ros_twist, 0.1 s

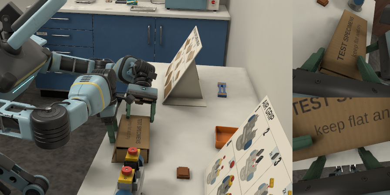R 519 -22 15, 16 2 -99, 10 -99 0, 76. L 606 27 65, 7 -81 -58, -95 -23 20, 77. Base. Camera 770 -1154 640, -11 92 -39, 99 13 2

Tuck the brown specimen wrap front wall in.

right_twist: {linear: {x: 0.011, y: 0.005, z: 0.000}, angular: {x: 0.00, y: 0.00, z: 0.00}}
right_gripper: {position: 0.076}
left_twist: {linear: {x: -0.009, y: 0.003, z: -0.011}, angular: {x: 0.04, y: -0.26, z: 0.03}}
left_gripper: {position: 0.076}
cmd_vel: {linear: {x: 0.000, y: 0.000}, angular: {z: 0.00}}
